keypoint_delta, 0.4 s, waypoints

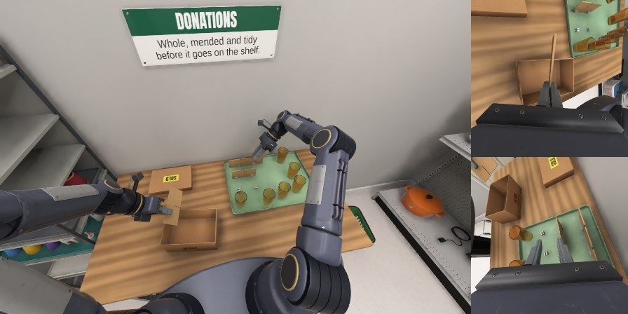R 96 624 581, -60 75 -28, -6 31 95, 30. L -245 597 277, 46 87 21, 89 -44 -12, 2. Base. Head -15 47. Camera 800, 0 74 68, 100 0 0

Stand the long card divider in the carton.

R503510541548544525543526529 L488500489435532476440520471 B499500500
